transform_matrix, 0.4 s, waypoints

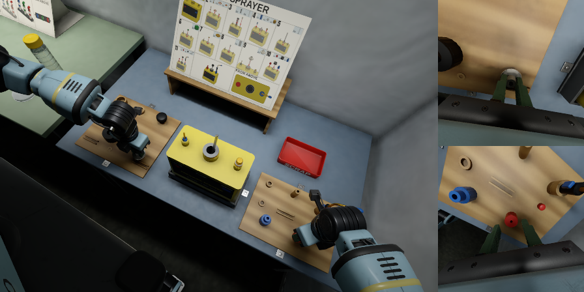R 441 -419 63, 0 0 -100, 76 -66 0, 45. L 414 189 32, -1 0 -100, 8 -100 0, 19. Base. Camera 222 -203 769, 43 19 -88, 49 -87 6
right matrix: 0.655 0.755 0.000 0.441 0.755 -0.655 0.003 -0.419 0.002 -0.002 -1.000 0.063; gripper: 0.045
left matrix: 0.997 0.076 -0.008 0.414 0.076 -0.997 0.001 0.189 -0.008 -0.002 -1.000 0.032; gripper: 0.019
base: 0.000 0.000 0.000

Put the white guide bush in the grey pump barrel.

left matrix: 0.997 0.076 -0.009 0.425 0.076 -0.997 0.001 0.157 -0.008 -0.002 -1.000 0.171; gripper: 0.014
